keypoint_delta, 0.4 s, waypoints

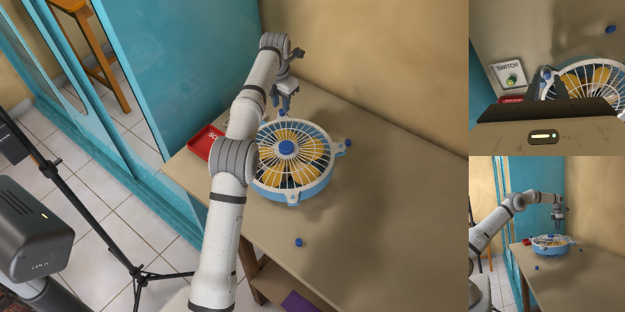R -11 960 931, 0 100 1, 72 1 -69, 29. Camera 1095, -12 78 61, 99 16 0

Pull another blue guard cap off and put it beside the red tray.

R500530500
